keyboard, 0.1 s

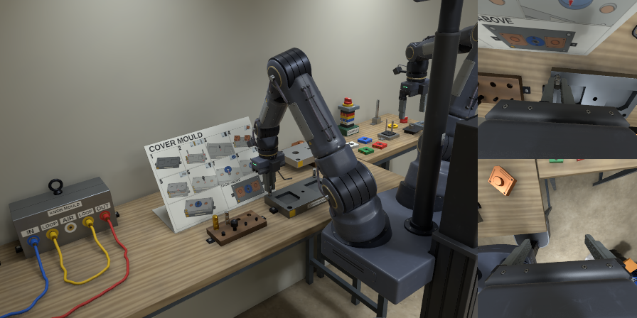R 617 494 1422, 0 100 0, 84 0 54, 110. L 61 665 1224, 0 100 0, 83 0 55, 13. Base. Camera 732, -3 41 91, 100 7 0

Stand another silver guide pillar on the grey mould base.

L> a1 f1 s1 x13
